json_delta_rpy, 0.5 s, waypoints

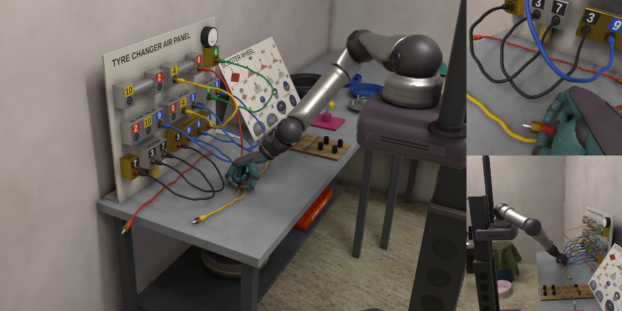R 498 86 801, -3 42 -91, 100 7 0, 5, tips 18 32 106, 18 61 108, 7 43 74, -10 40 66, -21 39 60. Base. Camera -173 1310 1616, 44 -78 -45, -87 -50 1

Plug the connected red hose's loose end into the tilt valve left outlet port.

{"arm": {"position": {"x": 0.0, "y": 0.2, "z": -0.7}, "rotation": {"roll": 0.1, "pitch": 0.0, "yaw": 0.0}, "grip": 0.00, "thumb": {"thumb_x": 0.9, "thumb_y": 13.3, "thumb_z": -6.3}, "index": {"index_x": 3.2, "index_y": -14.6, "index_z": -6.5}, "middle": {"middle_x": 0.0, "middle_y": 0.0, "middle_z": -3.0}, "ring": {"ring_x": 0.0, "ring_y": 0.0, "ring_z": -3.0}, "little": {"little_x": 1.0, "little_y": 0.0, "little_z": -2.9}}}
